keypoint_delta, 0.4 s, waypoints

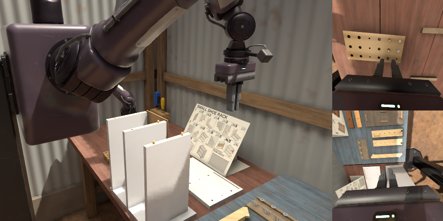R 185 199 652, 1 100 0, -81 1 -59, 7. L -208 636 1286, 0 100 0, 85 1 52, 20. Base. Camera 711, 0 31 95, 100 -1 0

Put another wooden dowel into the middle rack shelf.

R500500500504500503496500498 L501523498 B500500500
